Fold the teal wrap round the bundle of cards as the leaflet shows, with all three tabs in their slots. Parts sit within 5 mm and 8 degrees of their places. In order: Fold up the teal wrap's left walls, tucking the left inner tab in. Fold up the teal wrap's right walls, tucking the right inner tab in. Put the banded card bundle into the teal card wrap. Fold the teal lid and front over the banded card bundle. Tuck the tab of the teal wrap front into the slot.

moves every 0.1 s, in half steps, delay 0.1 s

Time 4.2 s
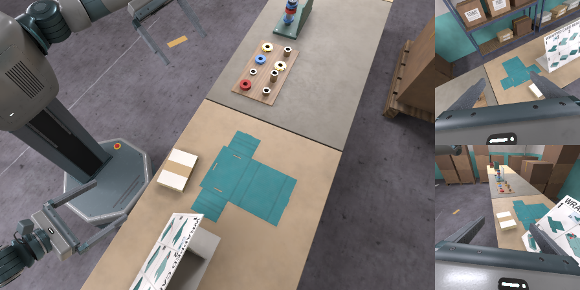C562 R419683313558545567571511431128e313704269 L472638407556563446426508433128e441644513

R664490594491502516500e665428547
R656488602485502515500e659418555
R645488603481504513500e649410559
R632488602477504512500e638406565
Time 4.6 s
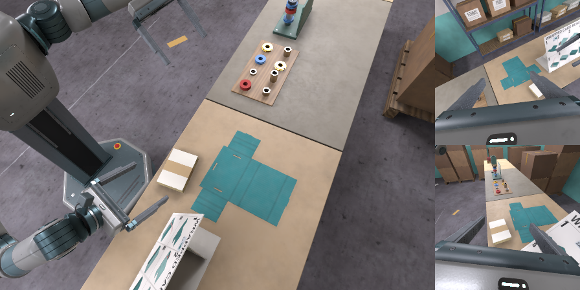C562 R446682327554552566571515431128e340694276 L472638408556563446426508433128e441644513

R618488595474504510500e623404567
R604488587473506508500e610406568
R587488575471506507500e595410568
R572488565474506504500e579420563
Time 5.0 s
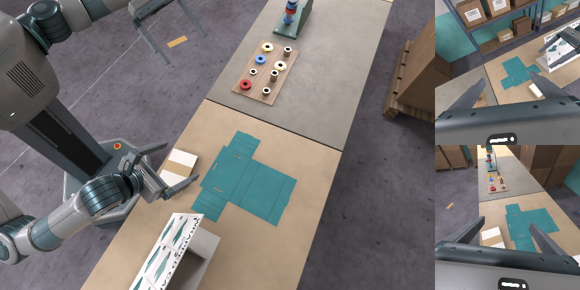C562 R467681342550564558569511428128e361679286 L472638408556563446426508433128e441644513

R556488551477506503500e563432556
R542490538482506501500e548446545
R530490526485504500500e533458534
R518492514
